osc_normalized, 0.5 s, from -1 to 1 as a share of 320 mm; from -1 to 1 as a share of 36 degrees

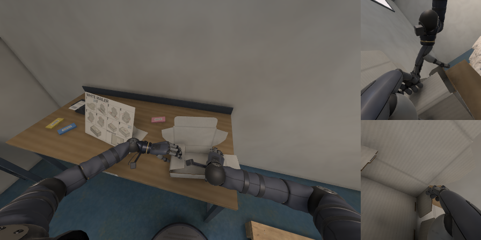R 446 -115 865, 11 -3 -99, 96 -26 11, 96, tips 15 -33 109, 21 125 112, 4 125 113, -12 126 109, -30 121 88. L 452 76 886, 3 -61 -79, -4 79 -61, 65, tips 15 -7 124, 21 -88 126, 4 -86 125, -12 -87 122, -28 -89 109. Base. Head 6 43. Camera 131 9 1480, 72 7 -69, 10 -100 0

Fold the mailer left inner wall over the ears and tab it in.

[0.000, 0.000, 0.000, 0.000, 0.000, 0.000, -1.00, 0.000, 0.000, 0.000, 0.000, 0.000, 0.000, 0.000, 0.000, 0.000, 0.000, 0.000, 0.000, 0.000, 0.000, 0.000, 0.002, -0.017, -0.067, 0.433, 0.032, -0.004, 0.19, 0.001, -0.048, -0.003, 0.000, 0.035, 0.000, 0.000, 0.029, -0.001, 0.000, 0.017, 0.000, 0.000, 0.016, 0.000, 0.000, 0.000, 0.000, 0.000, 0.000]
